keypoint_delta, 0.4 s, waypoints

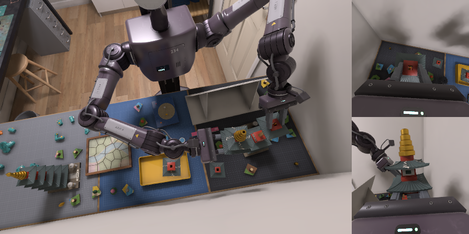R 156 577 140, 100 0 10, 10 0 -100, 35. L 325 615 219, 16 81 -56, -96 0 -28, 39. Base. Camera 897, -7 92 38, 100 8 0

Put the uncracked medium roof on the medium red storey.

R500500500503499465496499535 L499576500538500511464500489 B500500500
